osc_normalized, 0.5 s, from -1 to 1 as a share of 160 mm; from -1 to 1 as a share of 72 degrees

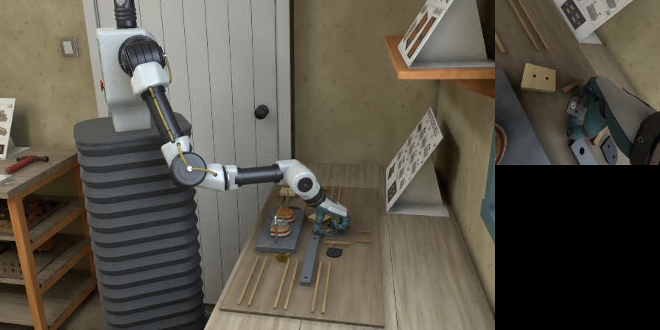R 482 -411 807, 0 0 -100, 100 -1 0, 29, tips 16 17 107, 16 77 108, 6 44 74, -10 40 66, -21 39 60. Base. Camera -143 -1591 1486, 28 90 -32, 95 -31 -4

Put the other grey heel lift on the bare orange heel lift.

[0.000, 0.000, 0.000, 0.000, 0.000, 0.000, 0.79, -0.001, 0.020, -0.004, -0.001, -0.022, -0.004, 0.000, 0.000, -0.016, 0.000, 0.000, -0.016, -0.002, 0.000, -0.016, 0.000, 0.000, 0.000]
